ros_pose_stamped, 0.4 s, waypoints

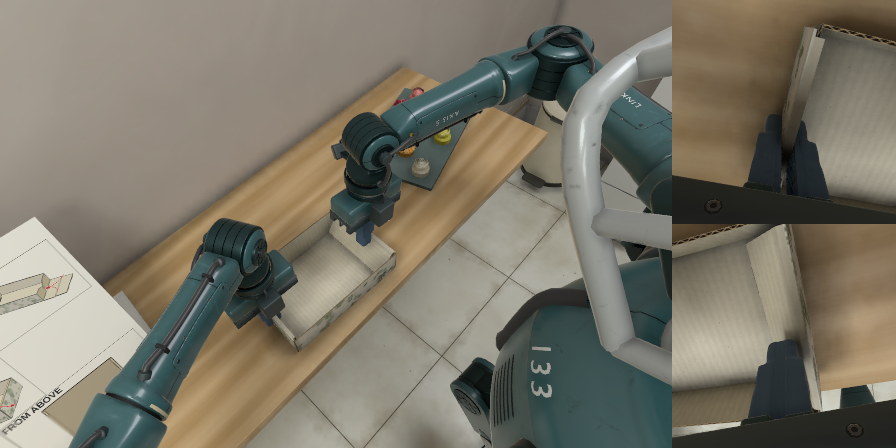R 435 -62 879, 1 10 -99, -5 -99 -10, 0. L 460 137 846, 1 0 -100, -6 -100 -1, 6. Base. Camera 142 222 1477, 47 -37 -80, -70 -70 -9
right_pose: {position: {x: 0.4351, y: -0.0624, z: 0.8789}, orientation: {x: -0.998, y: 0.027, z: -0.006, w: 0.051}}
right_gripper: {position: 0.0000}
left_pose: {position: {x: 0.4602, y: 0.1371, z: 0.8463}, orientation: {x: -1.000, y: 0.030, z: -0.003, w: 0.003}}
left_gripper: {position: 0.0059}
base: {forward: 0.0000, left: 0.0000, turn_left: 0.000}

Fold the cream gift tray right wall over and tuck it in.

right_pose: {position: {x: 0.4351, y: -0.0610, z: 0.8693}, orientation: {x: -1.000, y: 0.026, z: -0.001, w: 0.008}}
left_pose: {position: {x: 0.4603, y: 0.1372, z: 0.8453}, orientation: {x: -1.000, y: 0.030, z: -0.003, w: 0.003}}
left_gripper: {position: 0.0000}
